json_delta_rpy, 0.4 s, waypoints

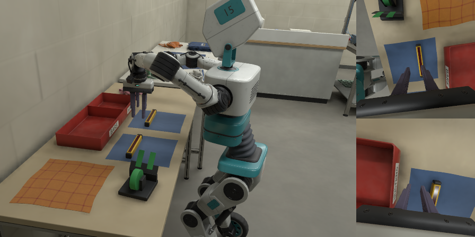R 612 -125 58, 0 0 -100, -96 -27 0, 31. L 395 265 193, 1 0 -100, 96 27 0, 36. Base. Camera -272 1360 770, 36 -84 -42, -91 -41 5

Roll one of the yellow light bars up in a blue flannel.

{"right": {"position": {"x": 1.5, "y": 0.0, "z": 0.0}, "rotation": {"roll": -0.1, "pitch": -0.2, "yaw": 0.0}, "grip": 0.22}, "left": {"position": {"x": -0.2, "y": 1.1, "z": -0.5}, "rotation": {"roll": 0.1, "pitch": 0.1, "yaw": 0.0}, "grip": 0.26}, "base": {"forward": 0.0, "left": -0.1, "turn_left": 0.0}}
